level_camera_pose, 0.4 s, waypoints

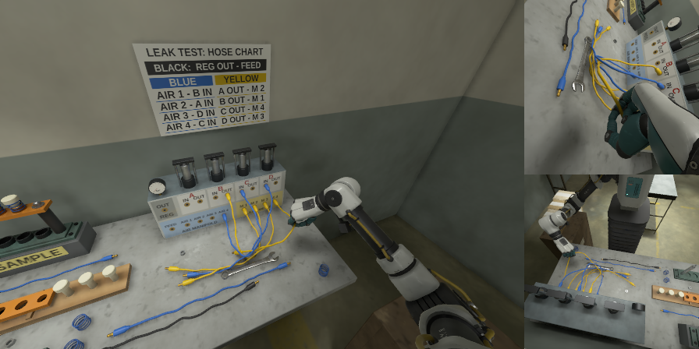R 136 541 466, 0 97 26, -100 0 1, 0, tips 17 41 107, 19 51 108, 7 45 64, -10 42 57, -22 41 52. Base. Head -22 33. Camera 1499, 0 56 83, 100 0 0
R534635366500597526400500501000t500500500i500500500m500500500r500500500l500500500 B500500500 E500500

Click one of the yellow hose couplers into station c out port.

R530626355501600510402500520000t501506497i501494496r500500501l501499501
